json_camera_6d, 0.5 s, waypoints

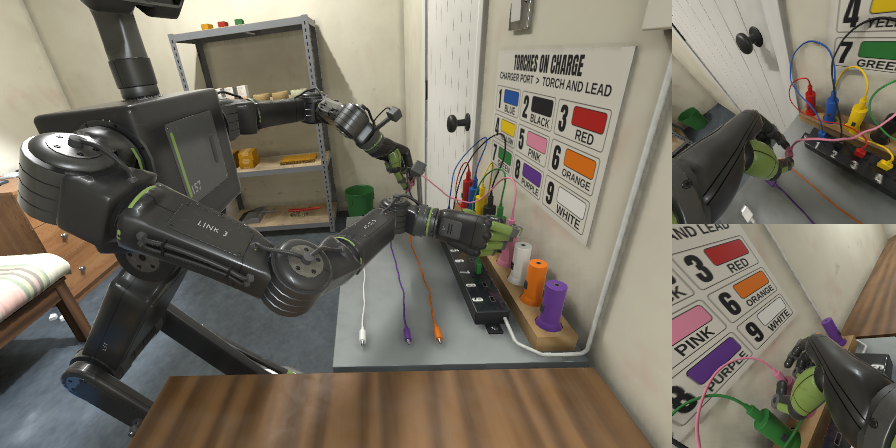R 336 3 642, 97 2 25, 23 30 -93, 11, tips 17 28 106, 17 66 108, 6 43 74, -10 40 66, -22 39 60. L 189 -108 873, 40 90 18, -62 41 -67, 4, tips 12 -33 125, 16 -60 126, 6 -45 64, -11 -43 57, -22 -41 52. Base. Camera 1241, -11 -89 -44
{"right": {"position": [0.336, 0.003, 0.642], "rotation": [0.094, -0.954, -0.283, 0.228, 0.297, -0.927], "gripper": 0.011, "thumb": [0.017, 0.028, 0.106], "index": [0.017, 0.066, 0.108], "middle": [0.006, 0.043, 0.074], "ring": [-0.010, 0.040, 0.066], "little": [-0.022, 0.039, 0.060]}, "left": {"position": [0.189, -0.108, 0.873], "rotation": [0.674, -0.155, -0.722, -0.623, 0.406, -0.669], "gripper": 0.004, "thumb": [0.012, -0.033, 0.125], "index": [0.016, -0.060, 0.126], "middle": [0.006, -0.045, 0.064], "ring": [-0.011, -0.043, 0.057], "little": [-0.022, -0.041, 0.052]}, "base": [0.000, 0.000, 0.000]}

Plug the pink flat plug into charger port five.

{"right": {"position": [0.247, 0.030, 0.583], "rotation": [0.203, -0.979, 0.009, 0.492, 0.094, -0.865], "gripper": 0.011, "thumb": [0.017, 0.028, 0.106], "index": [0.017, 0.066, 0.107], "middle": [0.006, 0.043, 0.074], "ring": [-0.010, 0.040, 0.066], "little": [-0.021, 0.039, 0.060]}, "left": {"position": [0.191, -0.102, 0.865], "rotation": [0.687, -0.184, -0.703, -0.596, 0.411, -0.690], "gripper": 0.000, "thumb": [0.014, -0.044, 0.122], "index": [0.017, -0.050, 0.123], "middle": [0.006, -0.045, 0.064], "ring": [-0.011, -0.043, 0.057], "little": [-0.021, -0.041, 0.051]}, "base": [0.000, 0.000, 0.000]}
